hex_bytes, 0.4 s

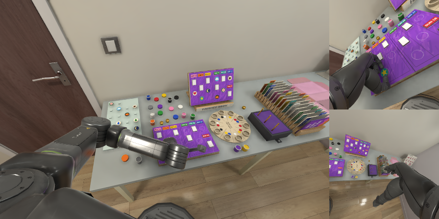R 426 60 152, 0 100 0, 34 0 94, 96, tips 15 -12 123, 21 106 124, 4 106 125, -13 107 122, -28 104 102. L 31 623 296, 0 100 -2, 20 -2 -98, 13, tips 17 -27 107, 17 -67 108, 6 -43 73, -10 -41 65, -22 -39 59. Base. Head 20 46. Camera 643, 0 72 69, 100 1 0

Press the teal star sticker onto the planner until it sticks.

8008008008008008000008008008008008008008008008008008008008008008008088077E0800800800D1A8008008008008008008007FA81280080080080A80080C800800800800800
